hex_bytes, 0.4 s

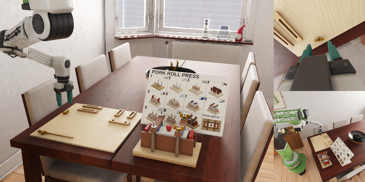R -386 617 1526, 0 100 0, -66 0 -75, 56. Base. Camera 694, 1 33 94, 100 -2 0

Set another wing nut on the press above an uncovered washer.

808807985800800800676800800800
